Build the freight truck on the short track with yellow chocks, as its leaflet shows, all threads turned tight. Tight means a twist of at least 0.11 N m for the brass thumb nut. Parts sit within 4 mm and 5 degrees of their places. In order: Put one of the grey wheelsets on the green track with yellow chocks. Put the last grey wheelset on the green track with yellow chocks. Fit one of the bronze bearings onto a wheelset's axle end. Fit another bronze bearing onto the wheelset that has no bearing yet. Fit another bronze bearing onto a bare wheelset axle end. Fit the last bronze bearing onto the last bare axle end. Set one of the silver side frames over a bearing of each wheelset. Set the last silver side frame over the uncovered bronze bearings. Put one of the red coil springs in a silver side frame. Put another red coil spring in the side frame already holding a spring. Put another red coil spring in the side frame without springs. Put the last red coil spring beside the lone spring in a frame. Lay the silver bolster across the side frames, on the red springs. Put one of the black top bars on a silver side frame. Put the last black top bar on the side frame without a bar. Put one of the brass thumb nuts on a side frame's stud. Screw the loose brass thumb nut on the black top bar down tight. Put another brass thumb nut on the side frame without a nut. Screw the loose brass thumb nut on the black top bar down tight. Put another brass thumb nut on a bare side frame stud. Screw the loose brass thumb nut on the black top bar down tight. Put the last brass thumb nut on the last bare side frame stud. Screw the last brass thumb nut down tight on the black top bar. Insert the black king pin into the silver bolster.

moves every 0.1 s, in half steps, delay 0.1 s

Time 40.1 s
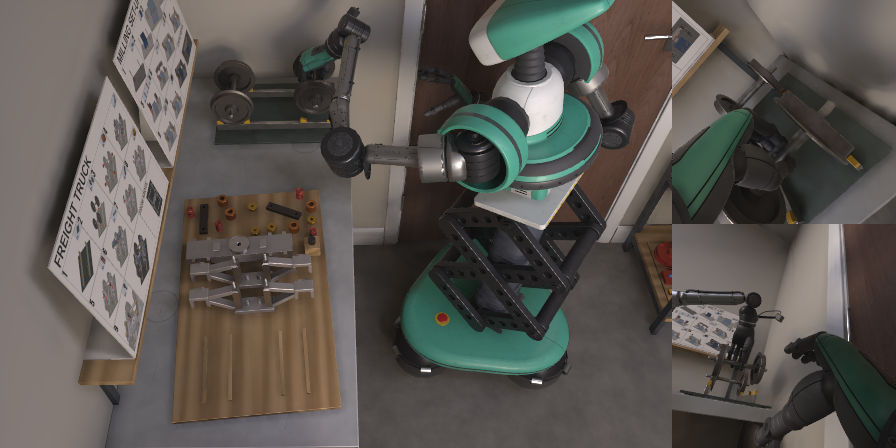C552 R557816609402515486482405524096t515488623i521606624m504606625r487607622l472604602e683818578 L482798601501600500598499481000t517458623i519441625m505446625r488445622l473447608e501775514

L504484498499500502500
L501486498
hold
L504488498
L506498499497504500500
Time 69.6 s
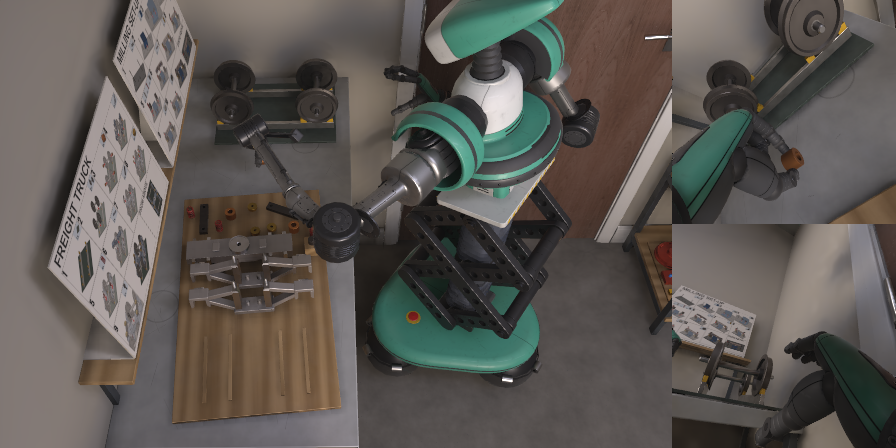C552 R534816610402515486482404524096t515488623i521606624m504606625r487607622l472604602e660818580 L448808542490599499503500400011t515472624i515436625m507455563r490457556l478458551e497763449

hold
hold
R500494500e505494511 L500502500t502488498
R500484500e509486521 Le500490500
R501476498e510478524 Le502484501
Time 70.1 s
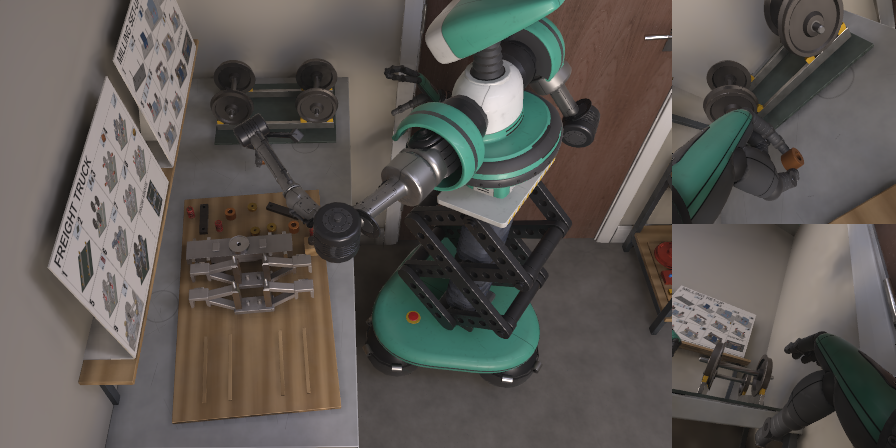C552 R534815610402515486482404524096t515488623i521606624m504606625r487607622l472604602e660817581 L447809542490599499503500400011t515472624i515436625m507455563r490457556l478458551e497763449

R503472500e509470521 Le502478501
R502466501e508466520 Le502474501
R500464500e506464519 Le502472501
R500464500e504462518 Le502472504
R500466500e506462516 Le502470504
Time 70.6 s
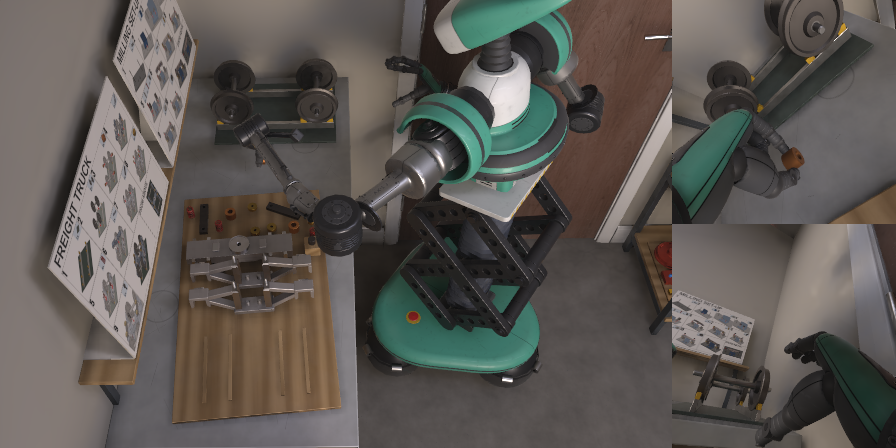C552 R534807610402514486483404524096t515488623i521606624m504606625r487607622l472604602e663809587 L447808542490599499503500400011t516471625i515436625m507455563r490457556l478458551e498757449

R500470500500500500500e504466515 L500500500e500472503
R500474500e504472515 L502498501e500480503
R500480500e504478515 Le502484501
R500488500e502484514 L500498500
Re502492511
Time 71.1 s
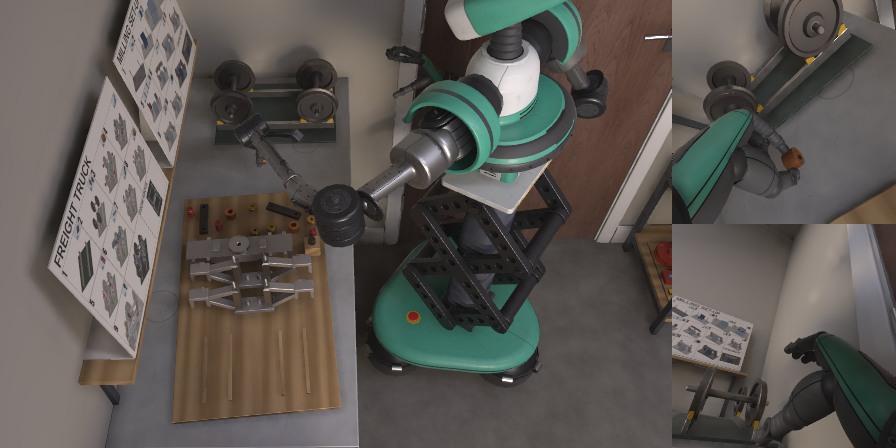C552 R534798610402514486483404524096t515488623i521606624m504606625r487607622l472604602e664800592 L448809542490599499503499400011t516471625i515436625m507455563r490457556l478458551e498750450

hold
hold
R500498500
Lt500489497
L503494502500502500500
L516478509496508499500
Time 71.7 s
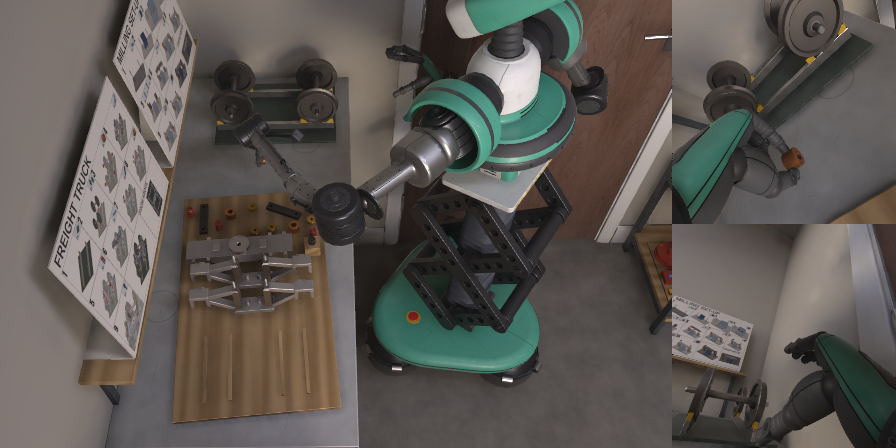C552 R534798610402514486483404524096t515488623i521606624m504606625r487607622l472604602e664800592 L448808542490599499503499400011t516471625i515436625m507455563r490457556l478458551e498750450

L531460519493514500500
L542440530490522497500
L552428537487528498500
L558428543486530500500
L557434548486532500500
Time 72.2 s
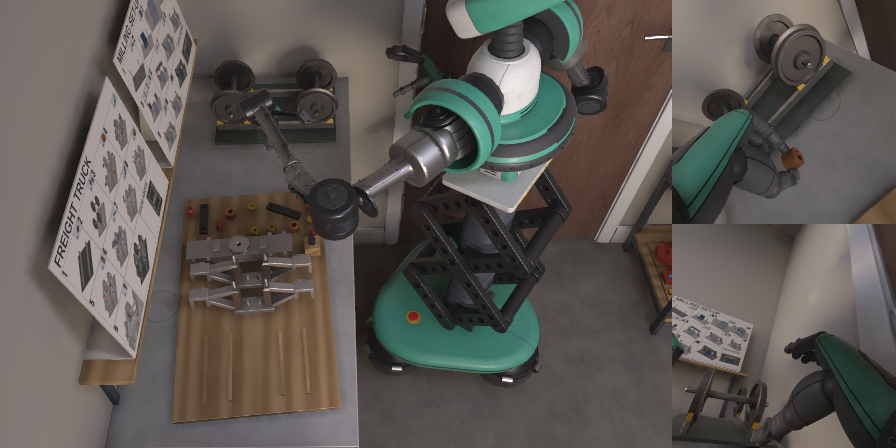C552 R534798610402514486483404524096t515488623i521606624m504606625r487607622l472604602e664800592 L458795548490599492484491402011t516471625i515436625m507455563r490457556l478458551e493751456

L555442554486532502500
L552452559487532505500
L549464562487534505500
L547474565487534508500
L546482570490532510500
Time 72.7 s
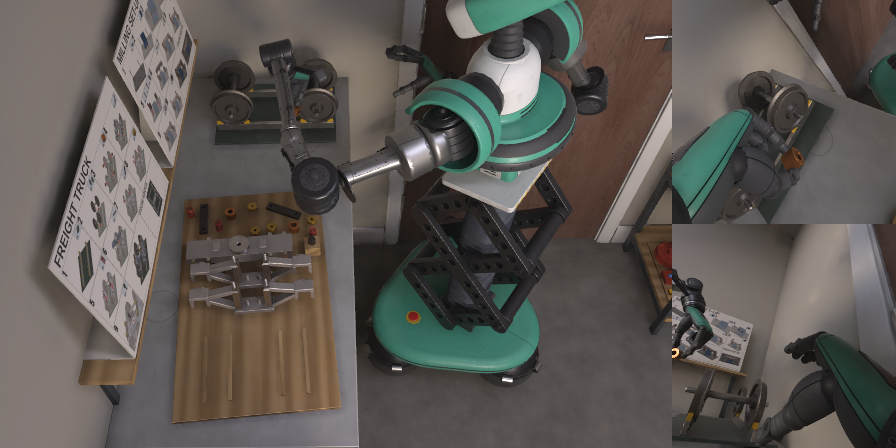C552 R534798610402514486483404524096t515488623i521606624m504606625r487607622l472604602e664800592 L472782563482597484455477414011t516471625i515436625m507455563r490457556l478458551e484752476

L545488571492532511500e480492584
L541492571492532511500
L539492569492532511500
L537496568492532511500
L534500566492532511500
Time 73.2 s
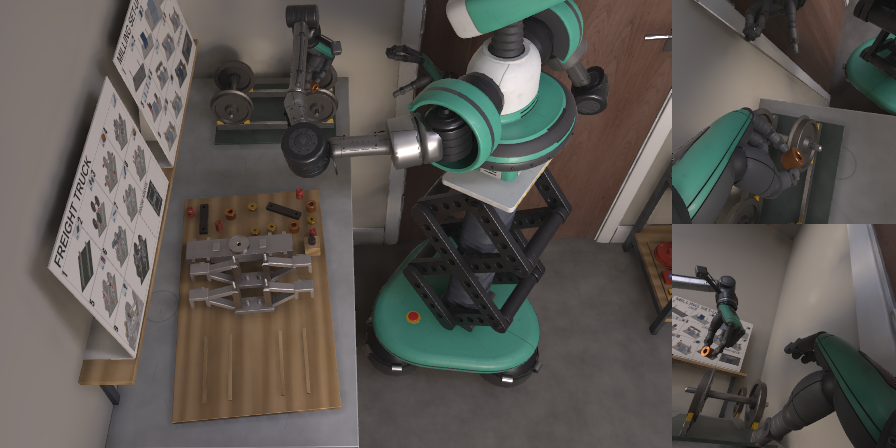C552 R534798610402514486483404524096t515488623i521606624m504606625r487607622l472604602e664800592 L483779583466593484434465433011t516471625i515436625m507455563r490457556l478458551e481750500

L531502564491532513500
L528502561492532514500
L526504560494532513500
L524506559492532511500
L524508556491532513500
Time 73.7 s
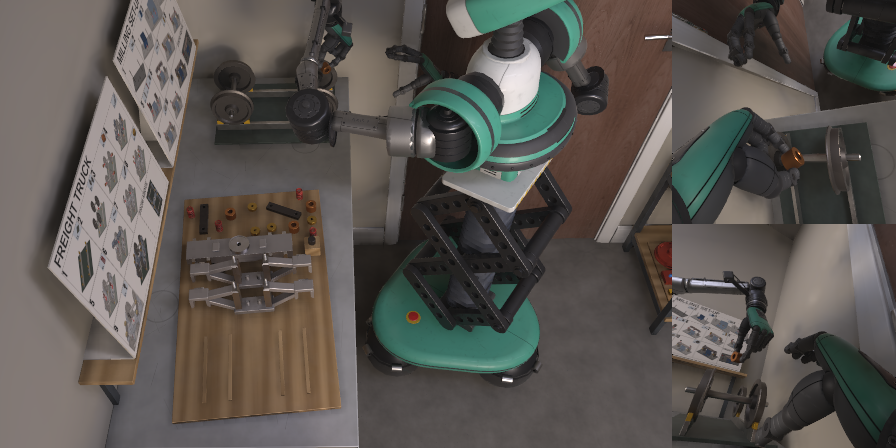C552 R534798610402514486483404524096t515488623i521606624m504606625r487607622l472604602e664800592 L490780600451587489423451459011t516471625i515436625m507455563r490457556l478458551e484748521

L524508556492532514500
L522508555492532514500e528482564
L520514555491532513500e532482562
L513524558491530516500
L505538555494528518500
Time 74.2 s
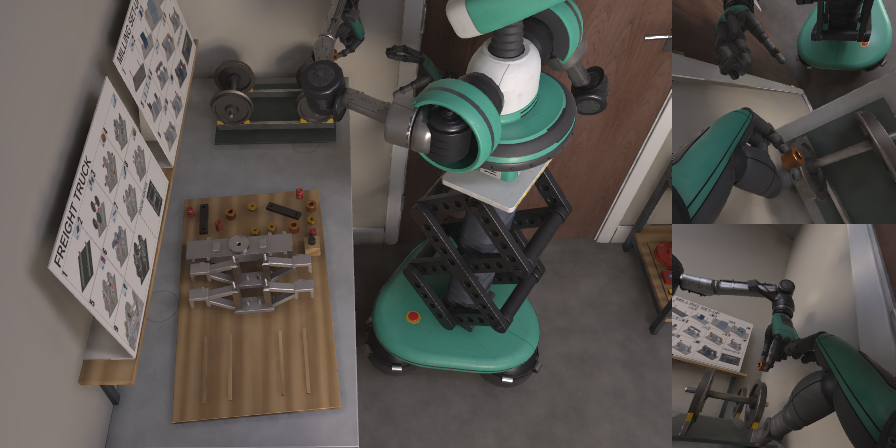C552 R534798610402514486483404524096t515488623i521606624m504606625r487607622l472604602e664800592 L496783616439579498422439488011t516471625i515436625m507455563r490457556l478458551e493744539

L487548542498520513500
L470550528500510507500
L467540516t499489497
L473530510
L480520508
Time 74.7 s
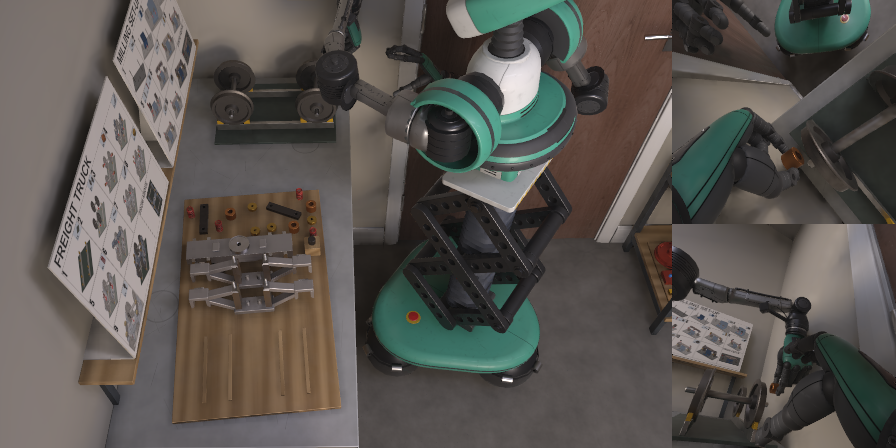C552 R534798610402514486483404524096t515488623i521606624m504606625r487607622l472604602e664800592 L490795625432574504426432499011t515471625i515435625m507455563r490457556l478458551e498747545

L485514507
L492508504
hold
hold
hold
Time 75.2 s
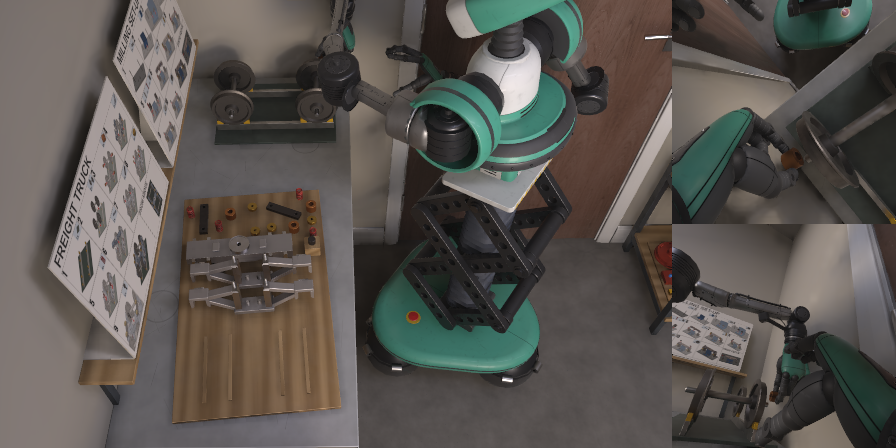C552 R534798610402514486483404524096t515488623i521606624m504606625r487607622l472604602e664800592 L487798627432574505426432498011t514471625i515435625m507455563r490457556l478458551e498748545

L500502500
L498504503500502500500t502489497
L495506507
L494508505
L495508504
L495508504502502501500
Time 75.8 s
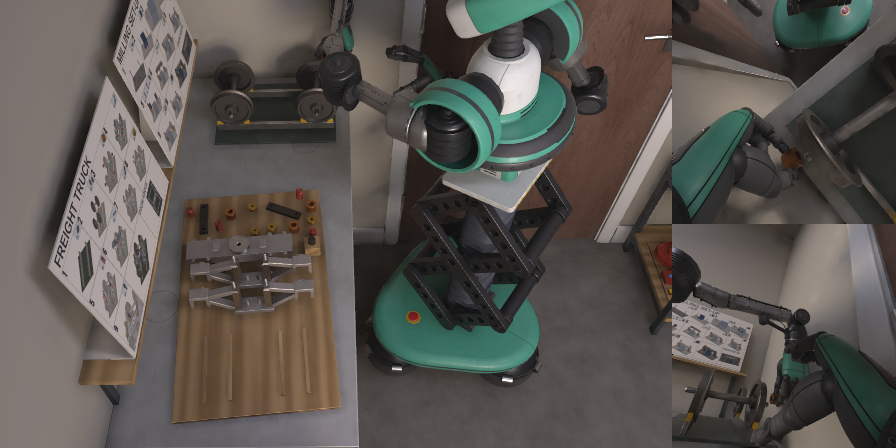C552 R534798610402514486483404524096t515488623i521606624m504606625r487607622l472604602e664800592 L486799628432574505426432499011t515471625i515435625m507455563r490457556l478458551e499749546

L494506501
L493506500
L492506501
L492508501
L493508500
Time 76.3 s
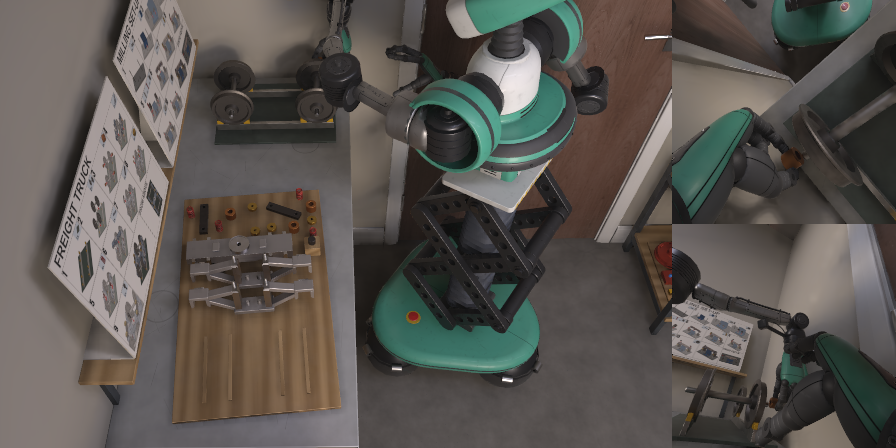C552 R534798610402514486483404524096t515488623i521606624m504606625r487607622l472604602e664800592 L484802628432573506427432499011t515471625i515435625m507455563r490457556l478458551e499750546

L493506500
L494504498
hold
hold
hold
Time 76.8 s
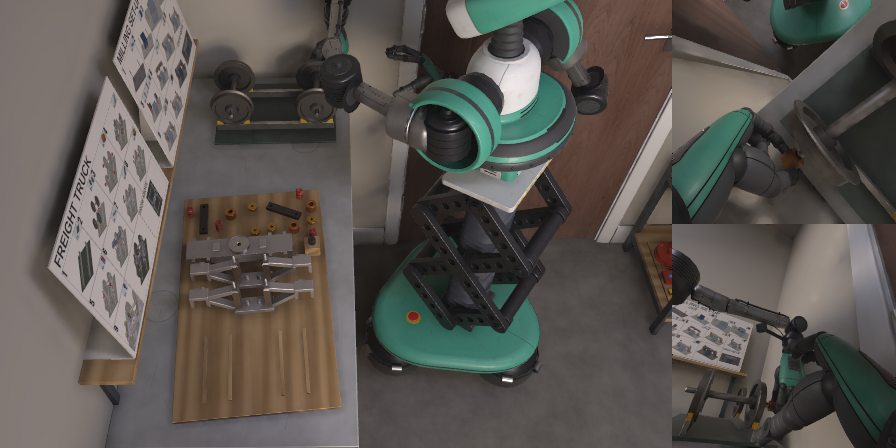C552 R534798610402514486483404524096t515488623i521606624m504606625r487607622l472604602e664800592 L483803628432573506427432499011t515471625i515435625m507455563r490457556l478458551e499750546

hold
L502498497498498499500
L502498494
L500498493
L501498491
L501500491498500499500
L500500490497498500500
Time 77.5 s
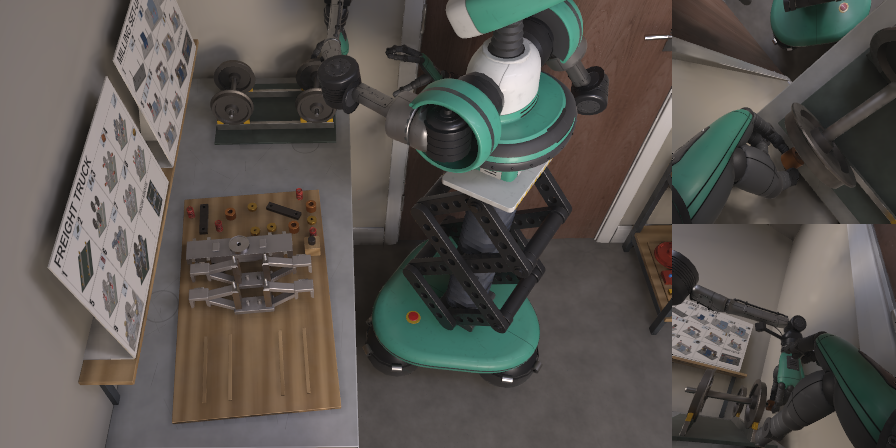C552 R534798610402514486483404524096t515488623i521606624m504606625r487607622l472604602e664800592 L483803627433574505426432499011t515471625i515435625m507455563r490457556l478458551e498751545

L501500488497498500500
L501500488497498500500
L501500488
L501500488498498499500
L501500488498498499500i501509498
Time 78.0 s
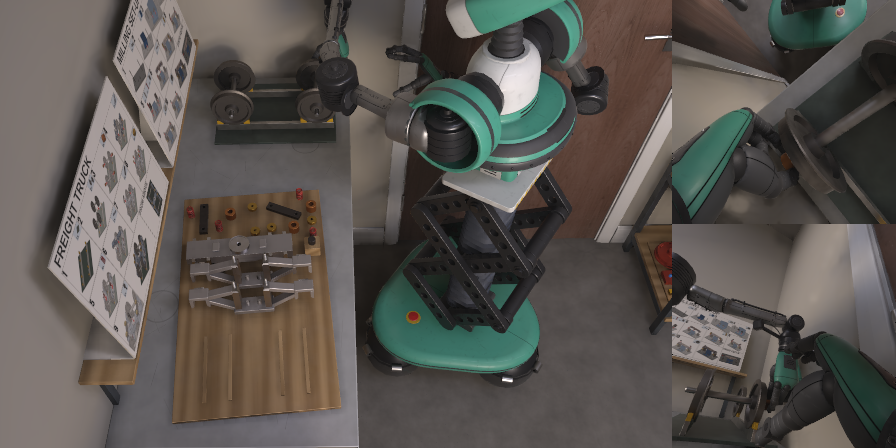C552 R534798610402514486483404524096t515488623i521606624m504606625r487607622l472604602e664800592 L483803623432574502426432499011t515471625i515436625m507455563r490457556l478458551e497751543

L501500488497498500500
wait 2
Lt501490497i501508498
Lt501496499i501503499
Lt500501500i500499500
Lt500501500i500499500
Lt500502500i500498500
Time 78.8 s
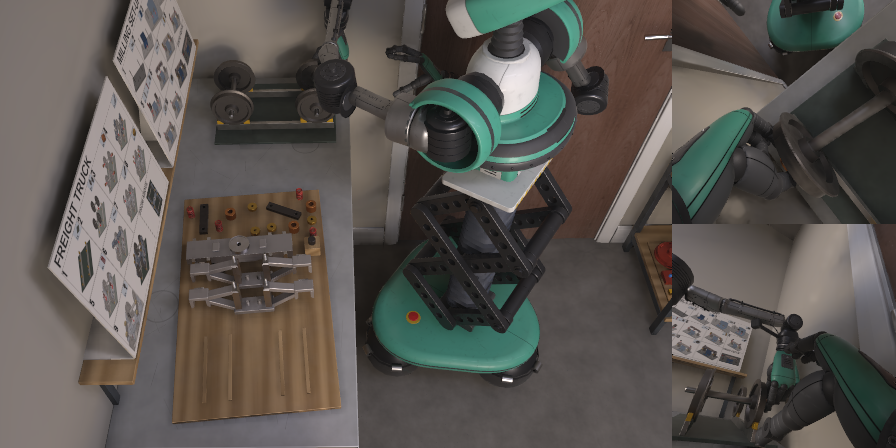C552 R534798610402514486483404524096t515488623i521606624m504606625r487607622l472604602e664800592 L483803622432574501426432499014t514473625i515434626m507455563r490457556l478458551e496751543

Lt500502500i500498500
Lt501504500i500496500m500500501
Lt501505500i500495500m500501505r500501502l500500503
Lm500501506r500502506l500501504
Lm500500506r500502504l501502506
Lm499500506r500503504l500501503
